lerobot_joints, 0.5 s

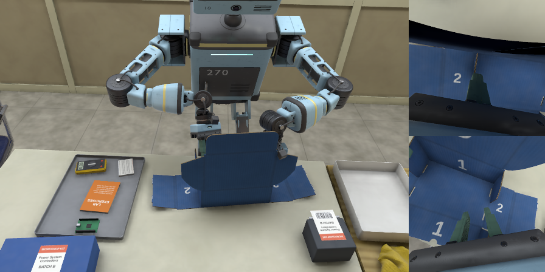R joints 103 36 -91 124 41 -82 53, 497 -100 113, 56 10 -82, 53 -80 27, 30. L joints 105 26 -87 90 69 -83 65, 575 111 89, 20 0 -98, 1 -100 0, 0. Torso joints 400. Base. Camera 1419 -144 934, -78 2 -62, 2 100 1
{"right_j1.pos": 102.9, "right_j2.pos": 36.5, "right_j3.pos": -91.1, "right_j4.pos": 124.1, "right_j5.pos": 40.9, "right_j6.pos": -82.1, "right_j7.pos": 52.6, "right_grip.pos": 28, "left_j1.pos": 105.5, "left_j2.pos": 26.2, "left_j3.pos": -86.8, "left_j4.pos": 89.6, "left_j5.pos": 69.2, "left_j6.pos": -82.9, "left_j7.pos": 64.5, "left_grip.pos": 0, "t1.pos": 399.8, "forward.pos": 0.0, "left.pos": 0.0, "turn_left.pos": 0.0}

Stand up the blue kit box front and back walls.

{"right_j1.pos": 88.3, "right_j2.pos": 44.0, "right_j3.pos": -95.5, "right_j4.pos": 136.3, "right_j5.pos": -2.3, "right_j6.pos": -84.9, "right_j7.pos": 79.9, "right_grip.pos": 28, "left_j1.pos": 105.0, "left_j2.pos": 26.2, "left_j3.pos": -87.1, "left_j4.pos": 89.1, "left_j5.pos": 69.1, "left_j6.pos": -82.4, "left_j7.pos": 64.3, "left_grip.pos": 0, "t1.pos": 399.7, "forward.pos": 0.0, "left.pos": 0.1, "turn_left.pos": 0.0}
